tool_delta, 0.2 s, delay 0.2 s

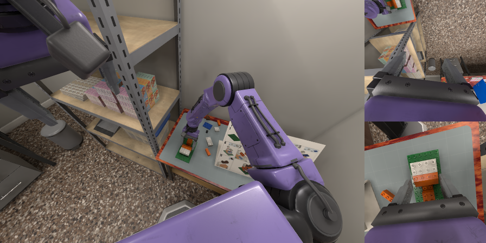R 35 700 370, -16 92 -35, -91 0 41, 69. L -168 136 159, -22 96 20, -69 -1 -73, 94. Base. Camera 756, 0 78 63, 100 0 0

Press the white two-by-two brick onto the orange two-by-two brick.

R433450447506485485473 L500500500 B500500500
